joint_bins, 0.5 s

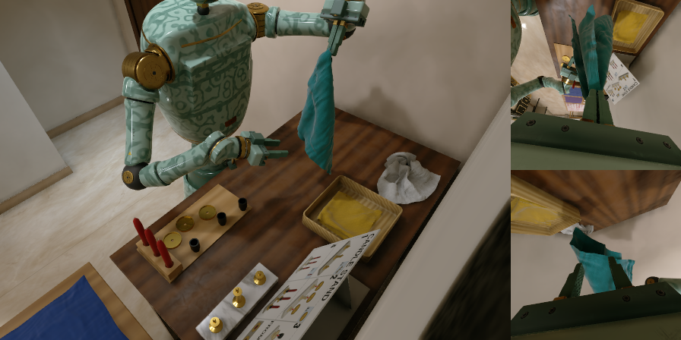R joints 22 34 -24 127 86 -64 -6, 444 -65 228, 38 85 -36, -91 41 0, 45. L joints 97 27 -39 93 147 -132 27, 485 93 498, 12 -57 -81, 99 2 13, 2. Torso joints 313. Base. Camera 897 -651 897, -48 50 -72, 74 67 -2

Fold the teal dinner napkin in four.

127 128 129 133 121 127 137 104 127 130 128 141 111 132 156 6 128 128 128 128
